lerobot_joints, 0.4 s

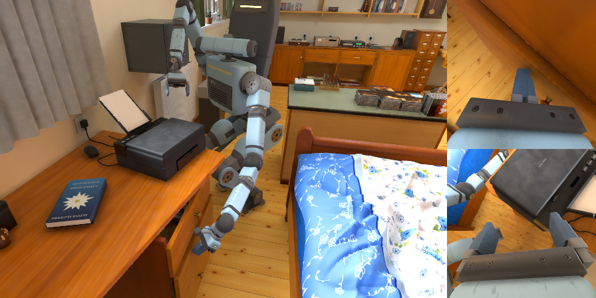R joints 156 -6 -138 114 69 12 -107, 461 125 675, 25 68 -69, 97 -23 12, 94. L joints 24 27 23 49 53 -55 118, 659 690 166, 71 -14 -69, -20 -98 0, 0. Torso joints 97. Camera 978 1384 1102, -47 -73 -50, -85 53 1
{"right_j1.pos": 155.8, "right_j2.pos": -5.5, "right_j3.pos": -137.6, "right_j4.pos": 113.6, "right_j5.pos": 69.3, "right_j6.pos": 12.0, "right_j7.pos": -107.4, "right_grip.pos": 100, "left_j1.pos": 23.8, "left_j2.pos": 27.4, "left_j3.pos": 23.4, "left_j4.pos": 49.3, "left_j5.pos": 53.2, "left_j6.pos": -54.5, "left_j7.pos": 117.8, "left_grip.pos": 0, "t1.pos": 96.6}

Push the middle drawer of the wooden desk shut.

{"right_j1.pos": 155.7, "right_j2.pos": -5.5, "right_j3.pos": -137.6, "right_j4.pos": 113.6, "right_j5.pos": 69.2, "right_j6.pos": 12.1, "right_j7.pos": -107.4, "right_grip.pos": 100, "left_j1.pos": 25.6, "left_j2.pos": 26.1, "left_j3.pos": 22.2, "left_j4.pos": 48.2, "left_j5.pos": 52.0, "left_j6.pos": -53.6, "left_j7.pos": 118.4, "left_grip.pos": 0, "t1.pos": 96.6}
